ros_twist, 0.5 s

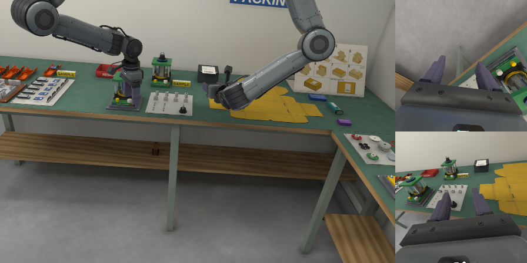R 157 -124 1000, 94 27 -21, 27 -96 0, 48. L 117 197 941, 0 0 -100, 83 55 0, 68. Base. Camera -1055 -10 1501, 86 -5 -51, -1 -100 9

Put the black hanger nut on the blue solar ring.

right_twist: {linear: {x: 0.000, y: 0.000, z: 0.000}, angular: {x: 0.00, y: 0.00, z: 0.00}}
right_gripper: {position: 0.048}
left_twist: {linear: {x: 0.137, y: -0.169, z: -0.052}, angular: {x: 0.00, y: 0.00, z: 1.42}}
left_gripper: {position: 0.046}
cmd_vel: {linear: {x: 0.000, y: 0.000}, angular: {z: 0.000}}
